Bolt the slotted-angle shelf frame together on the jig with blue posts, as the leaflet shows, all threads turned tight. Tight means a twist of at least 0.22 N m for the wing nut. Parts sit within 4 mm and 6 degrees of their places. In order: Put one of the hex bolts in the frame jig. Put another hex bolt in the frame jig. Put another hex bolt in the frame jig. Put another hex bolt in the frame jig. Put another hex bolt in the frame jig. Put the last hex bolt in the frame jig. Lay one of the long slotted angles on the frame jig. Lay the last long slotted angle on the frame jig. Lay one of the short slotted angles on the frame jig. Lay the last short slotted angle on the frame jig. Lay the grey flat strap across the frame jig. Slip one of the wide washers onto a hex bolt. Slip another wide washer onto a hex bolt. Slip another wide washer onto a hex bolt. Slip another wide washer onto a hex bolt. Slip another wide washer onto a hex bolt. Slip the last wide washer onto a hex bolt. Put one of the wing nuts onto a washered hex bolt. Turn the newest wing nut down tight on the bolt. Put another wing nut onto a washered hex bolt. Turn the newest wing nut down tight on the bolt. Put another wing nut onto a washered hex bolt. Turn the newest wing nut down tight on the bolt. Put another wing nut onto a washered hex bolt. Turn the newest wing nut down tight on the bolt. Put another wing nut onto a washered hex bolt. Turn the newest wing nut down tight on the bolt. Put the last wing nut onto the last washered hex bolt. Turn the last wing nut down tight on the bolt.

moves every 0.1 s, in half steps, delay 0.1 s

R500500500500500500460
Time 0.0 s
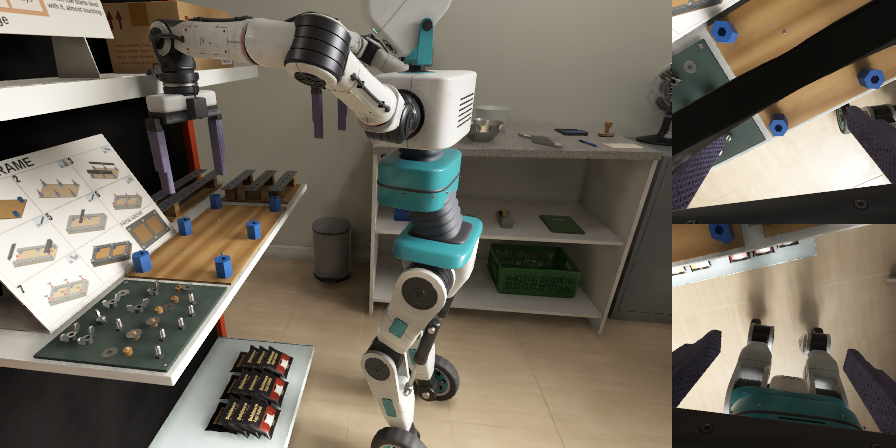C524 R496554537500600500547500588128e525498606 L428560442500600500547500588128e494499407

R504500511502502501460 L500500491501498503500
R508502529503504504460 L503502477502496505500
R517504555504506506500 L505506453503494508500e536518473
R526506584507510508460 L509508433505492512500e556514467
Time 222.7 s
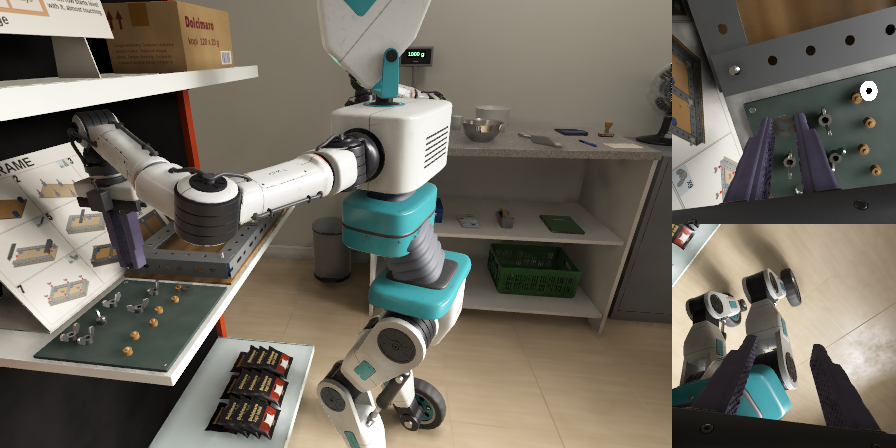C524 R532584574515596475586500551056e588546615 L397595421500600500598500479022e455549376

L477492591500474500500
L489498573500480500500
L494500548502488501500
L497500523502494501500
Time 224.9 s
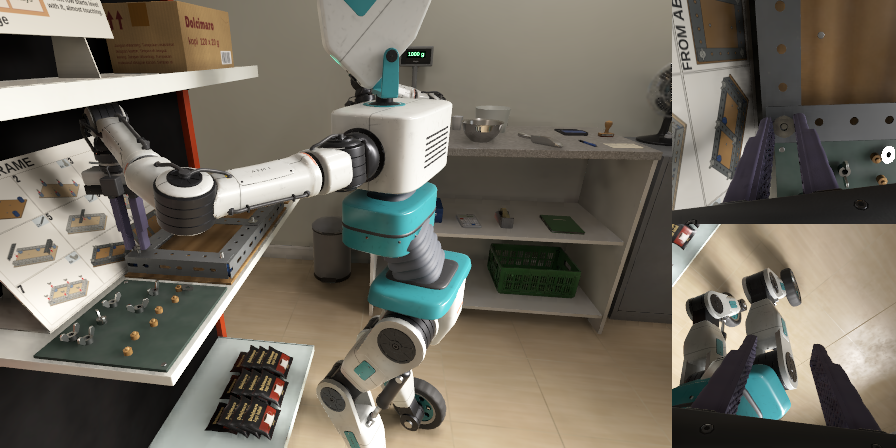C524 R532584574515596475586500551056e588546615 L392595437500600500600500497022e444550387

L500512500
L500510500
L500510500
L500508500
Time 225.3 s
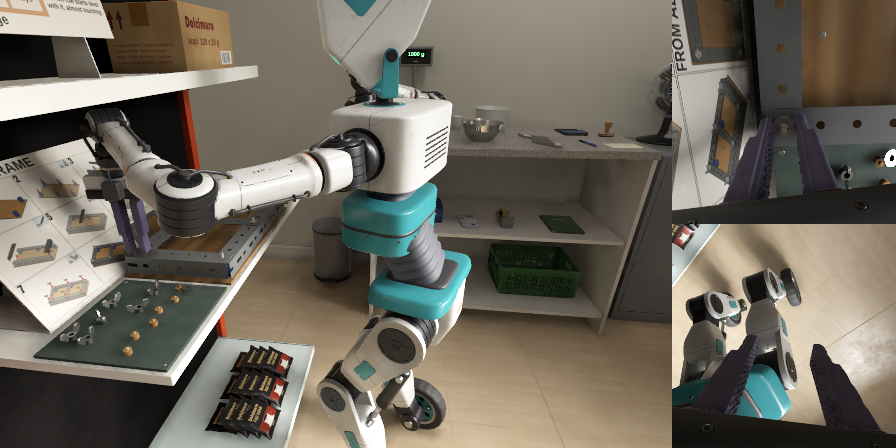C524 R532584574515596475586500551056e588546615 L392597437500600500600500497022e444551387

hold
L500506500
hold
hold
L500500500
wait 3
L500500500500500500511
hold
hold
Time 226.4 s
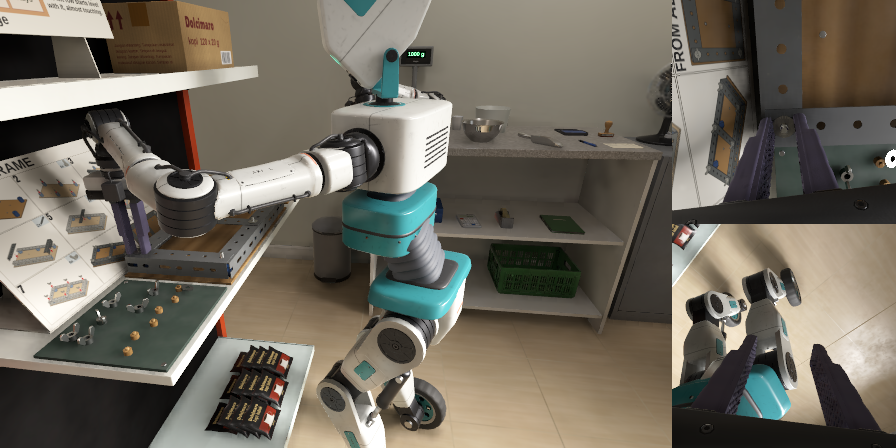C524 R532584574515596475586500550056e588546615 L392598437500600500600500497022e444551386

hold
hold
hold
L499500497
L501500489
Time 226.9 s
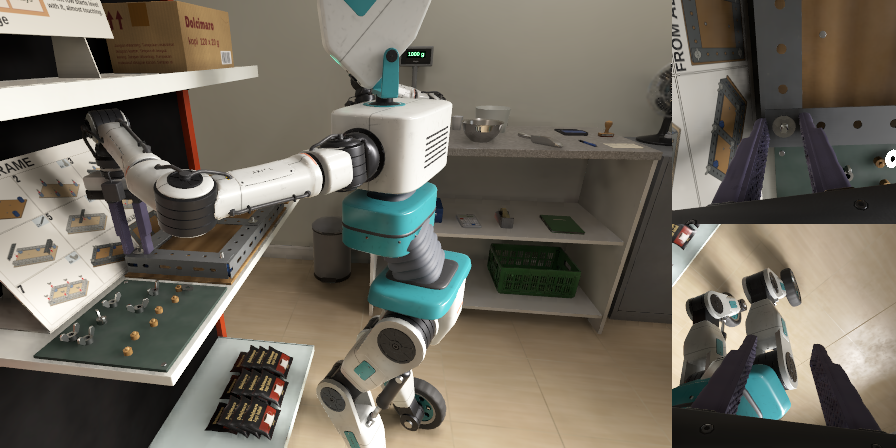C524 R532584574515596475586500551056e588546615 L392598437500600500600500497033e444551386

L500498478
L500494464
L501490452500502500500
L504492446500506500500
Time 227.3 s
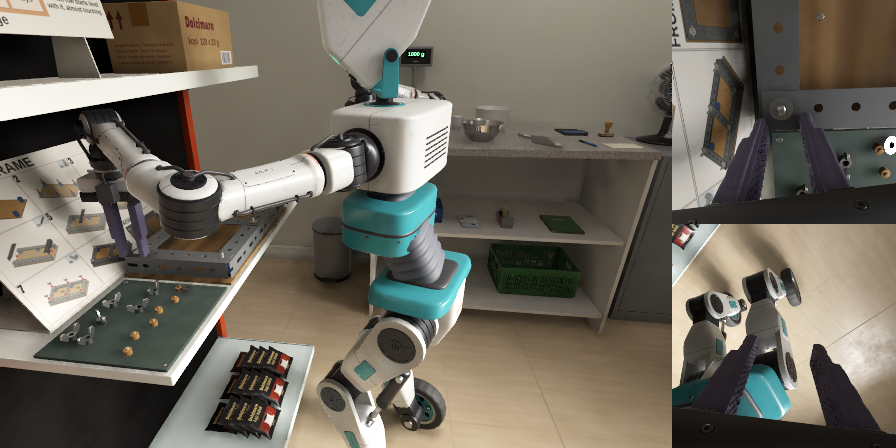C524 R532584574515596475586500551056e588546615 L392597431500600500600500497033e446550384

L509498446500512500500
L517504452500524500500
L523506458500532500500
L527506464500536500500
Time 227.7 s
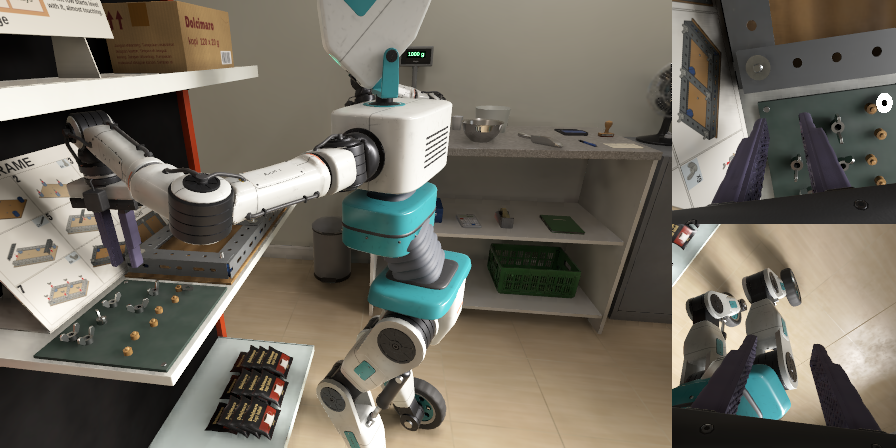C524 R532584574515596475586500551056e588546615 L395597420500600500599500484033e452550378

L530506470500536500500
L530506475500536500500
L530506479500536500500
L532506485498536499500
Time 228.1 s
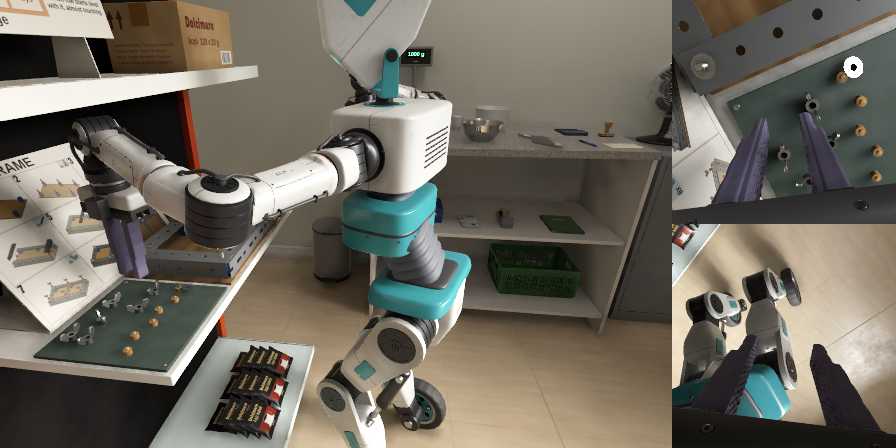C524 R532584574515596475586500550056e588546615 L401598413500600500591500458033e460548372

L533506487498536499500
L533506492500538500500
L536506495500538500500
L538502501500536500500
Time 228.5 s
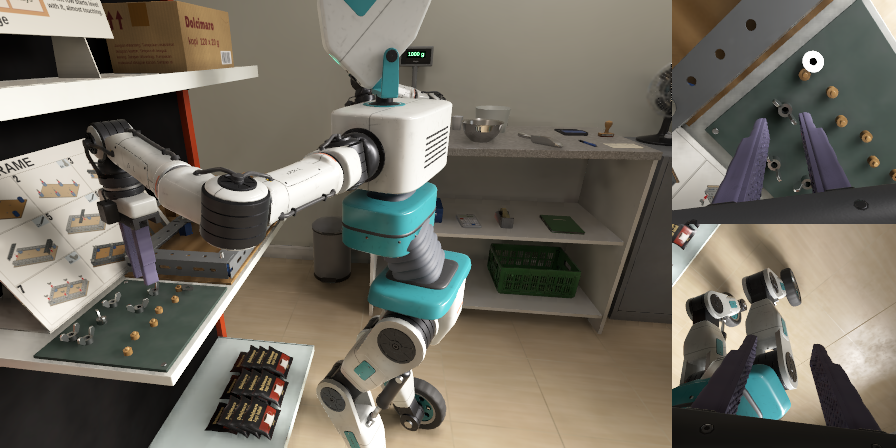C524 R532584574515596475586500551056e588546615 L408599411500600500575500434033e467547368

L538496505500536500500
L539490508501536498500
L539486512501536498500
L539488517500536500500e512506495
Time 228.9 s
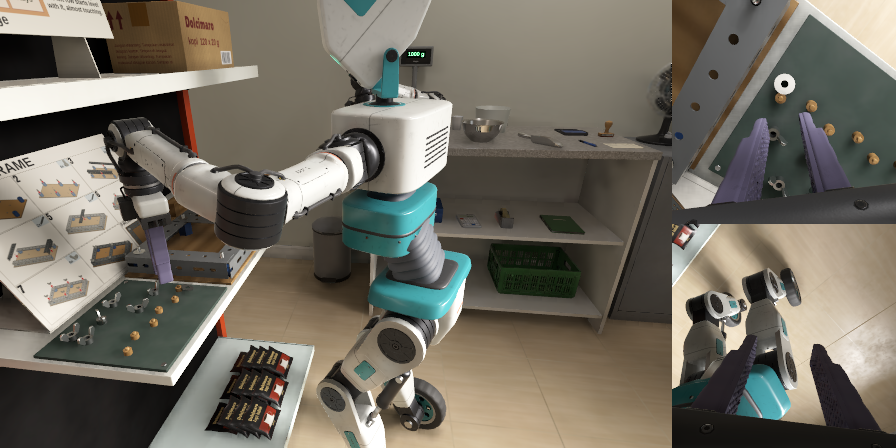C524 R532584574515596475586500551056e588546615 L417598412500600500554500416033e473546365

L537496516500532500500
L527512513501524498500
L517524511501514498500
L509524504500506500500
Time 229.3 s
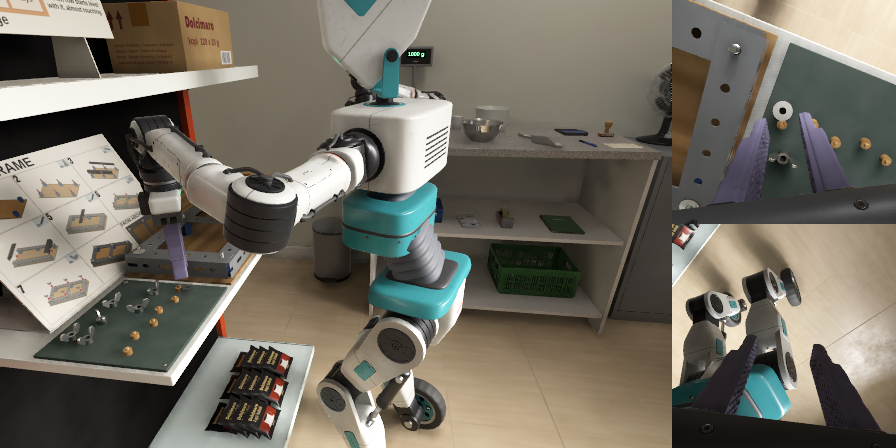C524 R532584574515596475586500551056e588546615 L423599415500600500535500406033e476546364

L502518501
hold
hold
L500500500
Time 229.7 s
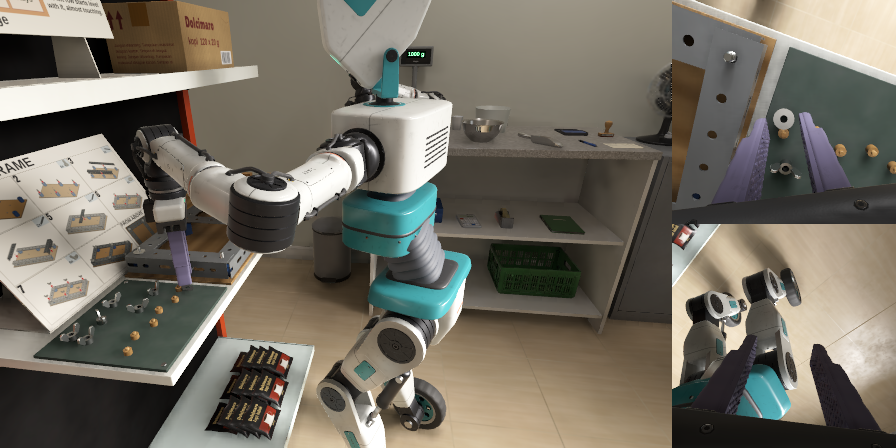C524 R532584574515596475586500551056e588546615 L424602416500600500533500406033e477546364

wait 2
L500500500497496505500
L500504500496492513500
L500508500493488519500
L500514500494486517500
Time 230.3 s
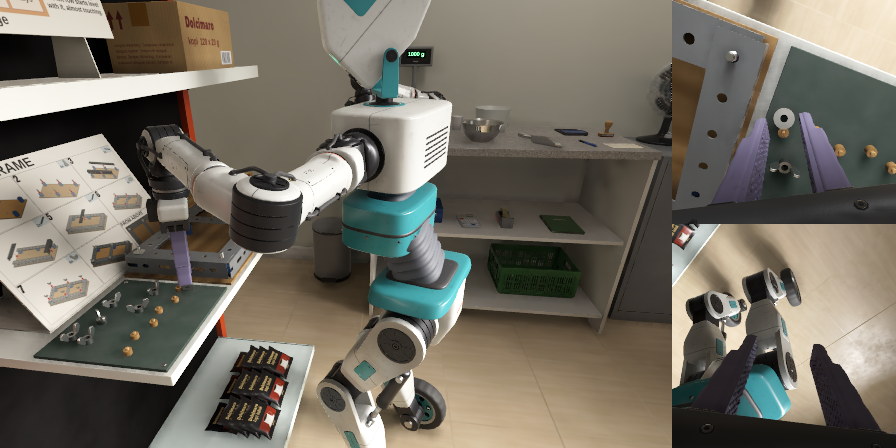C524 R532584574515596475586500551056e588546615 L424602416495600498536500407033e479546363

L500522500495492511500
L500526500497496505500
L500520500
L500510500
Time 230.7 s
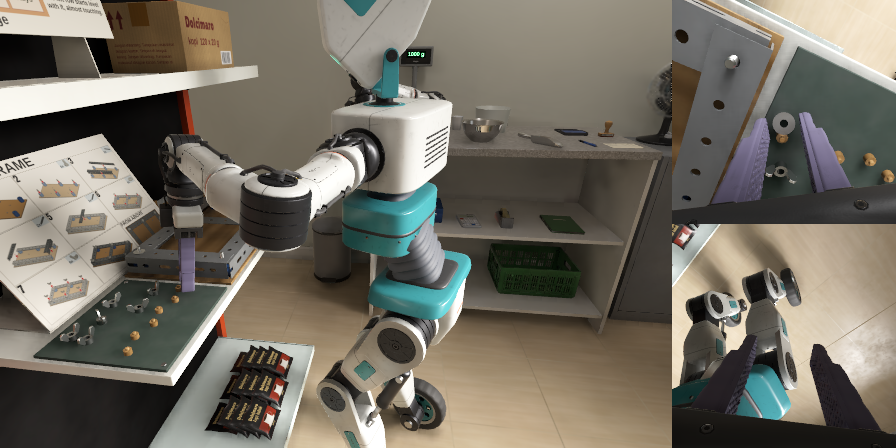C524 R532584574515596475586500551056e588546615 L424606416486599493542500409033e481545362

hold
hold
L500500500500500500468
hold
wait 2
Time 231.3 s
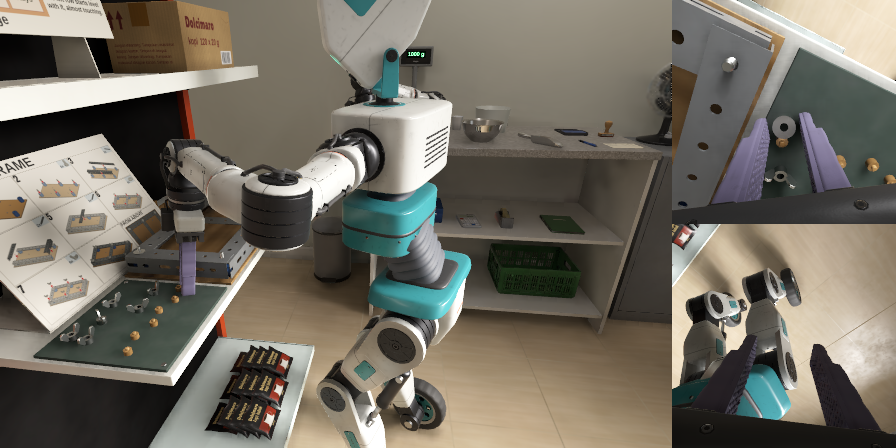C524 R532584574515596475586500551056e588546615 L424608416486599494543500410033e482545362

hold
hold
hold
L500490500
L500476500
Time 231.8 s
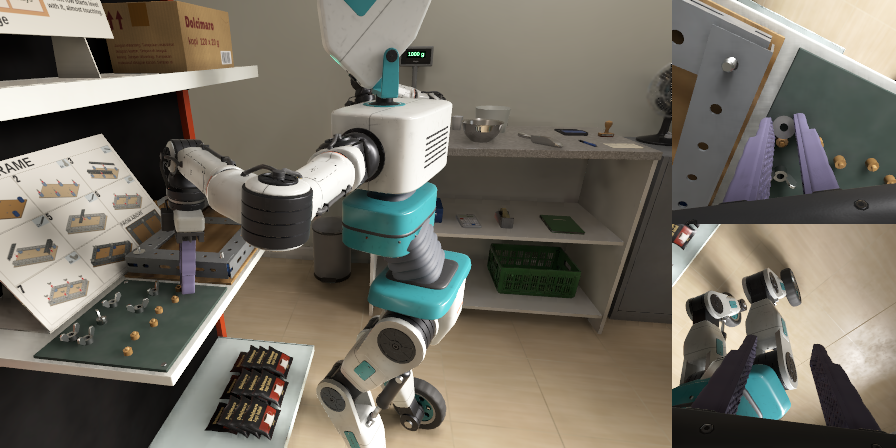C524 R532584574515596475586500551056e588546615 L424608416486599494543500410022e482545362

L504466502501500498500
L507460508502500496500
L524456523505500489500
L548452539508500479500
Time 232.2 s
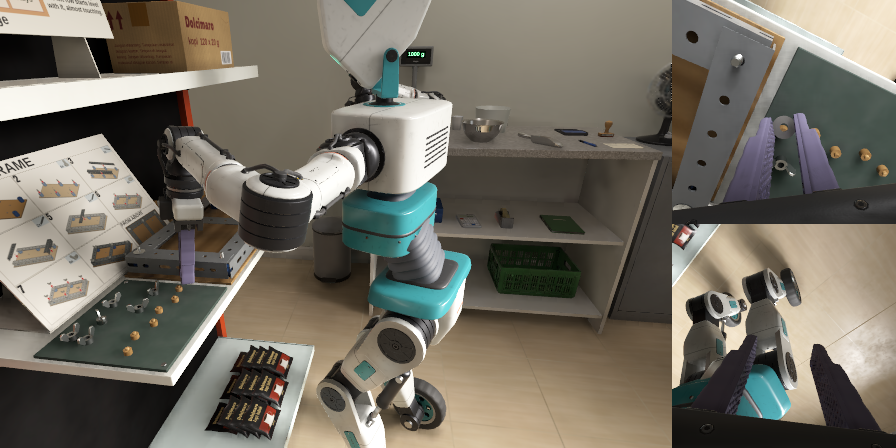C524 R532584574515596475586500551056e588546615 L425601416487599494543500410022e481545363

L565462554511500472500
L574480563513500469500
L564492551513500473500
L545496535509500482500
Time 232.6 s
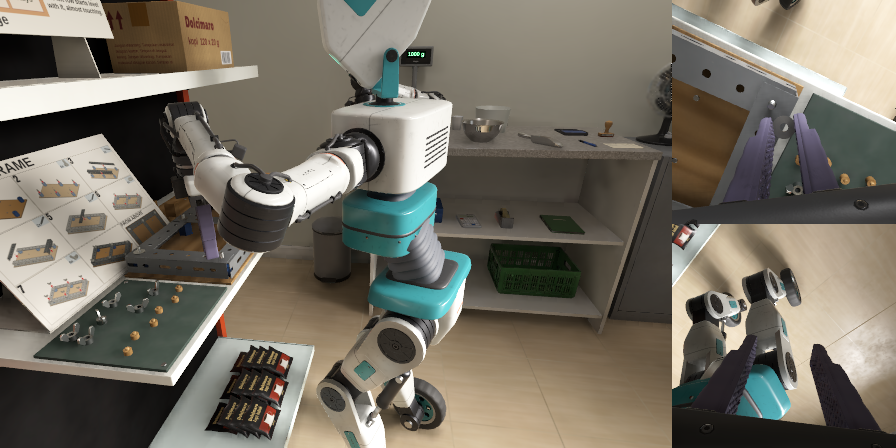C524 R532584574515596475586500551056e588546615 L438593427505600502543500410022e474546365

L523498520505500489500
hold
hold
hold
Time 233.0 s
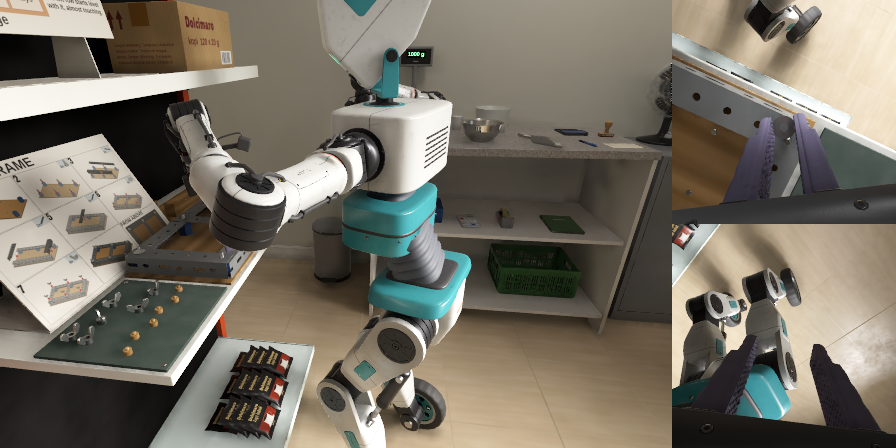C524 R532584574515596475586500551056e588546615 L444593432514599506543500410022e472546366

L495502497
L489502495
L484504492
L480504490
